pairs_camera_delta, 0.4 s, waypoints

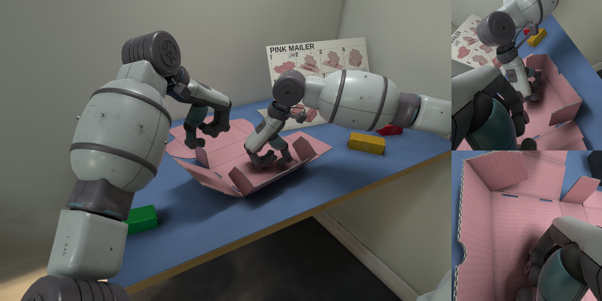R 134 54 926, 34 77 54, -94 30 15, 0, tips 24 25 133, 29 40 103, 7 43 101. L -34 -22 743, 0 84 55, -77 35 -53, 0, tips 24 -25 133, 29 -41 105, 8 -42 102. Base. Camera 541, 0 -84 -54

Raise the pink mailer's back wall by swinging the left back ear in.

R: position x=+4 y=+14 z=+7 rotation rx=-1.1 ry=+1.2 rz=-2.4 thumb thumb_x=+0 thumb_y=+0 thumb_z=+0 index index_x=+0 index_y=-1 index_z=+0 middle middle_x=+2 middle_y=+1 middle_z=+9 | L: position x=-26 y=-15 z=+69 rotation rx=-1.9 ry=-1.2 rz=+2.0 grip=+20 thumb thumb_x=+0 thumb_y=-4 thumb_z=+0 index index_x=-3 index_y=-45 index_z=+31 middle middle_x=+0 middle_y=-12 middle_z=-9 | base forward=+0 left=+0 turn_left=+0.0
